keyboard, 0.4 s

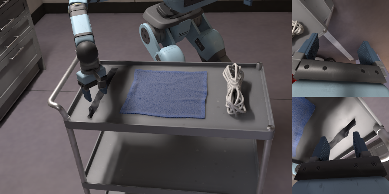R -246 735 1051, 0 100 0, -77 0 -64, 56. L 424 566 1429, 0 100 0, 82 0 58, 94. Camera 1680, -5 59 81, 100 8 0

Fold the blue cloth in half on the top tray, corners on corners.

R> d32 r5 w8 q47
